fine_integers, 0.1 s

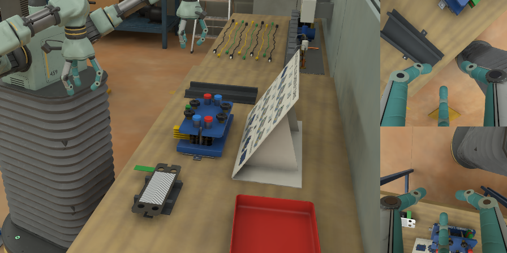R 389 -204 201, 0 0 -100, 0 100 0, 59, tips 0 -45 147, 29 17 147, -29 17 147. L 493 265 236, 0 0 -100, 0 -100 0, 59, tips 0 45 147, 29 -17 147, -29 -17 147. Base. Camera 1260 -1107 692, -43 78 -46, 87 49 1
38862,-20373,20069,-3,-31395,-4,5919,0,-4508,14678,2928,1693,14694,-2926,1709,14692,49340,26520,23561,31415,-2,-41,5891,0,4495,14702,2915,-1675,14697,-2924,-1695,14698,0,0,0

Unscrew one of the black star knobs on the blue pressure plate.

38884,-20375,20070,0,-31404,-4,4799,0,-3308,14678,2628,1493,14694,-2626,1509,14692,49321,26519,23585,31413,1,-16,4759,0,3295,14702,2635,-1516,14698,-2641,-1534,14699,-1,-1,0
